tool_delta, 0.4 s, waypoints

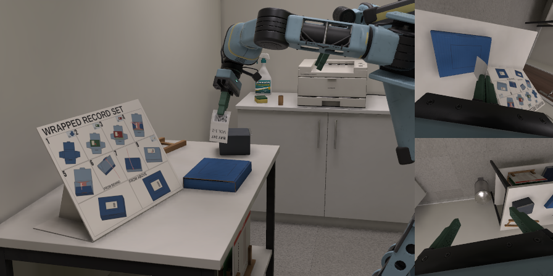R 436 275 2251, -42 90 6, -12 0 -99, 110. L 39 352 1734, -24 86 -46, -35 -52 -78, 0. Base. Camera 564, 0 24 97, 100 1 0

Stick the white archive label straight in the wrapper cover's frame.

R500500501500500500500 L505518572498511485499 B500500500
